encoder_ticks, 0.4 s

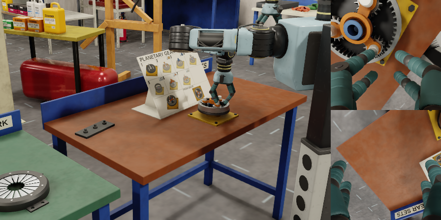R joints 114 11 -103 55 -66 97 133, 564 -79 363, 0 0 -100, 0 100 0, 112, tips 19 -66 131, 19 66 131, -19 66 131, -19 -66 131. L joints 90 63 -110 125 78 -74 119, 379 224 108, 1 0 -100, -56 -83 -1, 29, tips 19 21 131, 19 -24 134, -19 -21 131, -19 21 131. Torso joints 740. Base. Camera -1178 923 723, 89 -25 -37, -27 -96 1
3348,2178,876,2675,1295,3155,3556,112,19,-66,131,19,66,131,-19,66,131,-19,-66,131,3073,2768,800,3466,2937,1207,3401,29,19,21,131,19,-24,134,-19,-21,131,-19,21,131,740,0,0,2048

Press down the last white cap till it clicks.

3348,2179,876,2676,1295,3155,3556,112,19,-66,131,19,66,131,-19,66,131,-19,-66,131,3092,2771,818,3470,2966,1183,3394,64,19,40,131,19,-44,131,-19,-40,131,-19,40,131,741,0,0,2048
